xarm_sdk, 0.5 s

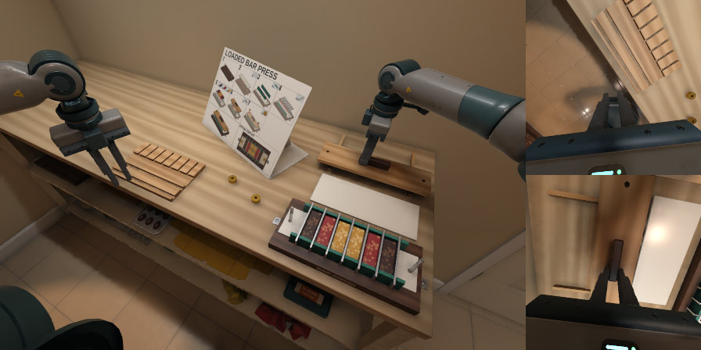R 761 -118 61, 0 1 -100, -98 17 0, 20. L 430 490 125, 0 0 -100, 80 -59 0, 20. Base. Camera 135 26 562, 67 20 -72, 29 -96 0
right.set_servo_cartesian([761.2, -118.4, 60.8, 180.0, 0.4, -100.1])
right.set_gripper_position(130)
left.set_servo_cartesian([430.4, 490.5, 124.6, 179.9, 0.0, 53.5])
left.set_gripper_position(131)
base.move(0.0, 0.0, 0.0)

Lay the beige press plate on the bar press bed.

right.set_servo_cartesian([623.2, -88.0, 109.6, 179.8, 0.0, -99.9])
right.set_gripper_position(0)
left.set_servo_cartesian([429.4, 490.5, 125.0, 179.9, 0.0, 53.5])
